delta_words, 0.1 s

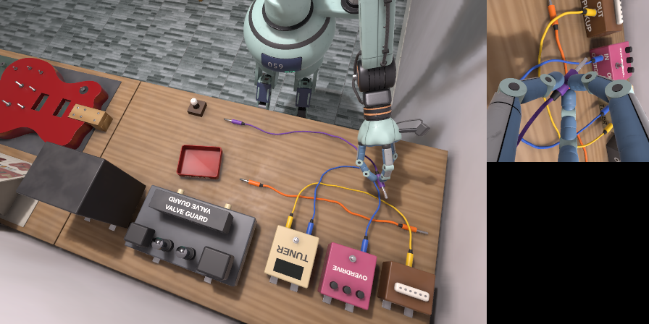R 264 709 223, 11 62 -77, -82 -38 -43, 9, tips 0 -14 146, 8 5 143, -12 8 146. Base. Camera 811, -11 93 36, 99 12 0

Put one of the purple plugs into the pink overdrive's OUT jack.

R left 18 down 3 near 15 cw 10 close 9t500506498i500500499m506494497 B500500500
